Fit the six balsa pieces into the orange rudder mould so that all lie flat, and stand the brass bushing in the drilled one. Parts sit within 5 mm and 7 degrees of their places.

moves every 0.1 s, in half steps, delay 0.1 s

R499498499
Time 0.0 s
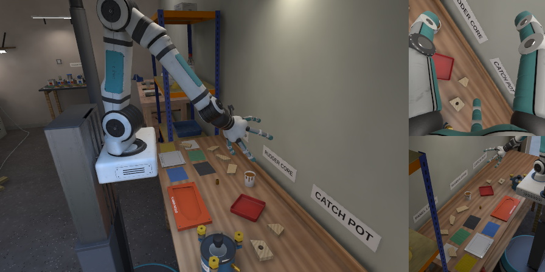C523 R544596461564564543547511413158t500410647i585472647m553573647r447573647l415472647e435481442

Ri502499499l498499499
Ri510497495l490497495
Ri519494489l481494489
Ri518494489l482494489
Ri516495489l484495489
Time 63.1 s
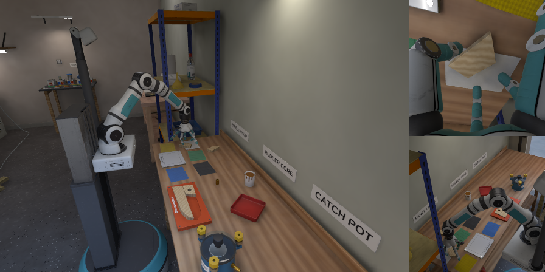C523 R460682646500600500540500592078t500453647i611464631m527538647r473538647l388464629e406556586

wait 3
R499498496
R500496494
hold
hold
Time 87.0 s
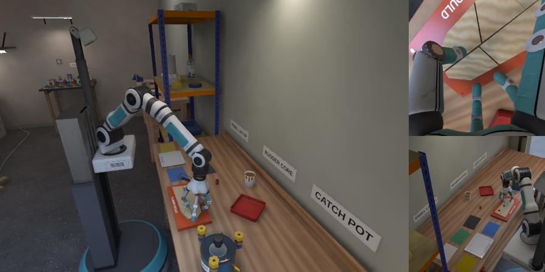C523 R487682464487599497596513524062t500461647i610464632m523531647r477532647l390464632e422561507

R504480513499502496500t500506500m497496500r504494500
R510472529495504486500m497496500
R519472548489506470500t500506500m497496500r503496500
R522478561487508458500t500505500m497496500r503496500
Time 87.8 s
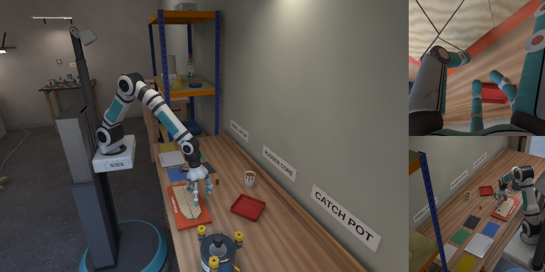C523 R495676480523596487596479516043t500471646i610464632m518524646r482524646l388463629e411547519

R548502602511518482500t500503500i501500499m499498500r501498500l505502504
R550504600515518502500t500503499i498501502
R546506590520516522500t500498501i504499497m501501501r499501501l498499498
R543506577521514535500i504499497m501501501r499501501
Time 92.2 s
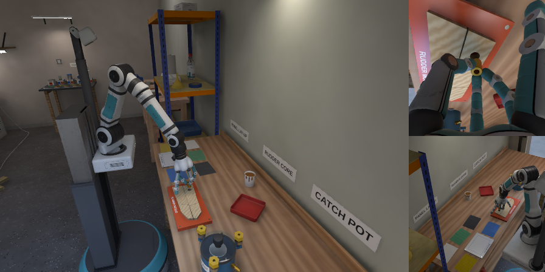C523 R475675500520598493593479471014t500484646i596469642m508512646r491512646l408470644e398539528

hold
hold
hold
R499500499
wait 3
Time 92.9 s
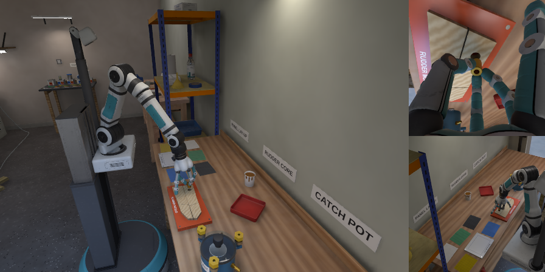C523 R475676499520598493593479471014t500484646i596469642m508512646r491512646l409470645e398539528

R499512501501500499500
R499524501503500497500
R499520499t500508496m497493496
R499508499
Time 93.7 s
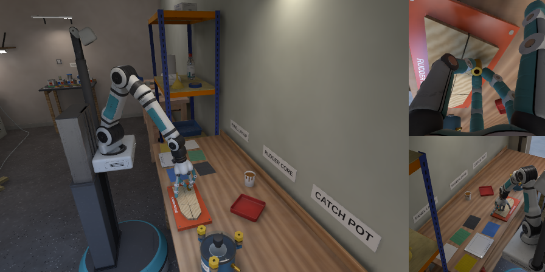C523 R475680500518598496594482470014t500484646i596469642m509511646r492512646l409470645e401541526

R510508496507500526500
R507510496505500520500r503495498
R501512499504500510500
R497512500
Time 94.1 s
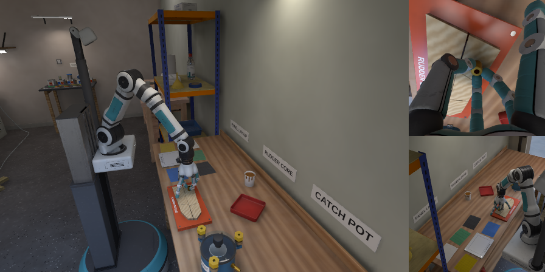C523 R476682499502600500595498470014t500484646i596469642m509511646r491512646l409470645e409545524

R497506500
hold
hold
R499500501t500504498m498497498r502497498
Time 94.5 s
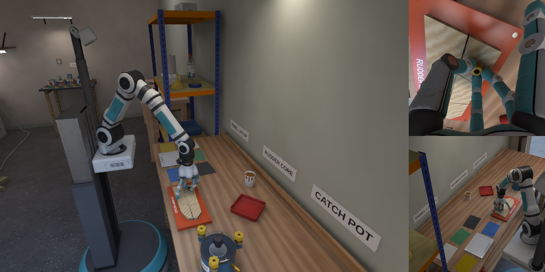C523 R476684499501600501595499470014t500484646i596469642m509511646r491512647l409470645e411546523

Rt500499500m500499500r500499500
R497500500m500501500r500501500
Rm501501500r500501500
Rt500499500r499502500
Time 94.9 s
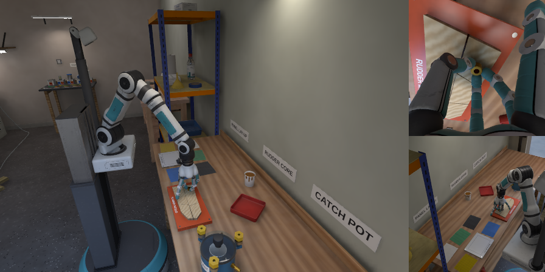C523 R476684499502600501595499470016t500483646i596469642m510512647r491512647l409470645e411546523

R497496500m501501500
R499480499t500494500i501500499m504504500r496505500l499500499
R499460499499500499500t500490500i508497494m506508500r494509500l489496493
R497440500495500488500t500488500i512496491m507510500r493510500l484495490
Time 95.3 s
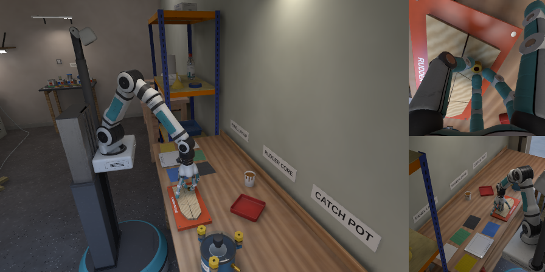C523 R476681499502600501595499470022t500479646i596469642m512515646r489515646l408470644e410546523

R494430503490500477500t500488500i511496492m507511500r493511500l485495490
R494424503486500467500t500489500i510497492m507510500r493510500l489496491
R494426503485500462500t500492500m506509500r494508500
R496430501485500460500i504499496
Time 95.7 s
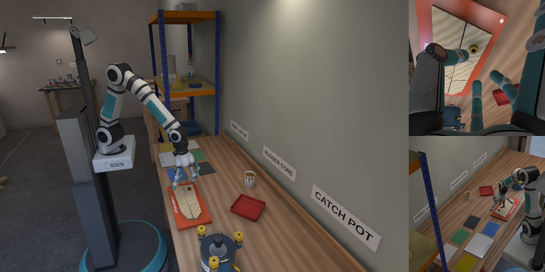C523 R476667499520598493593479471051t500465646i610464632m520526646r481527646l393465634e396538529

R494436500485500460500m502503500l498499498
R494446500486500464500
R496458501489500473500i503499497
R499474501494500484500l497499497
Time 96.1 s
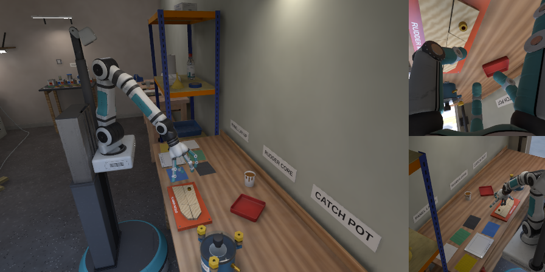C523 R476654499546587483583451474060t500462646i610465632m523530646r478530646l394465635e377533536

R500486500
hold
R500498497
hold
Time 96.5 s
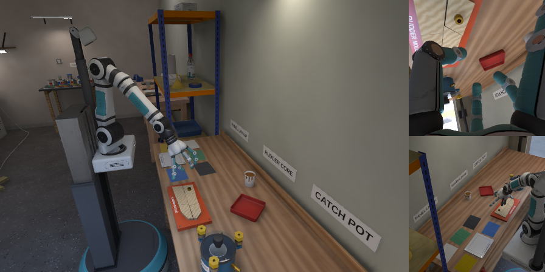C523 R476651499550585482581447475060t500462646i611464631m523530646r478530646l395465636e372532538

Rl495499496
hold
hold
Rl496499496
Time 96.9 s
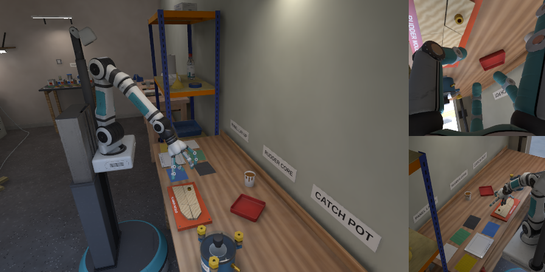C523 R476651499550585482581447475060t500462646i611464631m523530646r478530646l391465633e372532537

Rl497499497
Rl497499497
hold
hold
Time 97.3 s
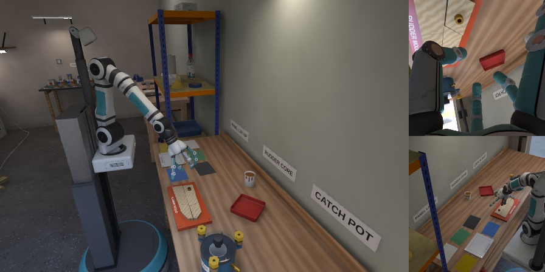C523 R476651499550585482581447475060t500462646i611464631m523530646r478530646l390464632e372532537

Rl496499496
hold
Rl497499497
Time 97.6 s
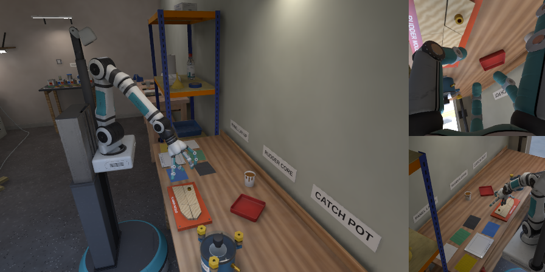C523 R476651499550585482581447475060t500462646i611464631m523530646r478530646l389464631e372532537

done
